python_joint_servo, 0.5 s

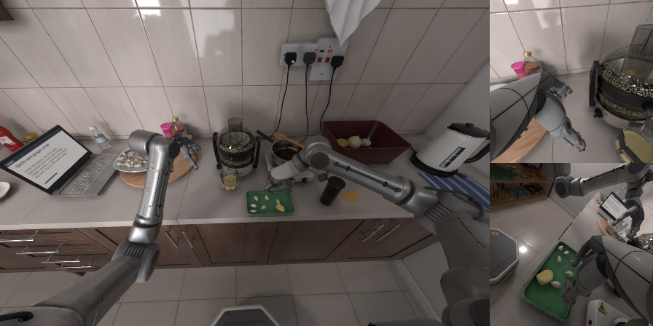R joints 40 55 -43 121 87 -69 -30, 524 -154 66, 0 0 -100, -2 100 0, 20, tips 16 25 122, 17 76 123, 7 47 80, -11 44 71. L joints 30 12 -3 111 24 -91 42, 685 175 133, 8 -50 -86, -99 -15 -1, 101, tips 9 7 134, 25 -110 136, 6 -110 136, -11 -110 132. Torso joints 795. Base. Head -3 43. Camera 139 -5 599, 73 -4 -68, -5 -100 0
right.servo_j([0.704, 0.960, -0.744, 2.111, 1.526, -1.202, -0.524])
right.gripper.move(0.020)
right.move_thumb(0.016, 0.025, 0.122)
right.move_index(0.017, 0.076, 0.123)
right.move_middle(0.007, 0.047, 0.080)
right.move_ring(-0.011, 0.044, 0.071)
left.servo_j([0.532, 0.214, -0.060, 1.945, 0.417, -1.597, 0.736])
left.gripper.move(0.101)
left.move_thumb(0.009, 0.007, 0.134)
left.move_index(0.025, -0.110, 0.136)
left.move_middle(0.006, -0.110, 0.136)
left.move_ring(-0.011, -0.110, 0.132)
torso.move(0.795)
base.move(0.000, 0.000, 0.000)
head.move(-0.051, 0.749)

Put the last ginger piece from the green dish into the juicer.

right.servo_j([0.681, 0.965, -0.765, 2.092, 1.614, -1.243, -0.754])
right.gripper.move(0.021)
right.move_thumb(0.015, 0.024, 0.122)
right.move_index(0.017, 0.077, 0.123)
left.move_thumb(0.009, 0.008, 0.134)
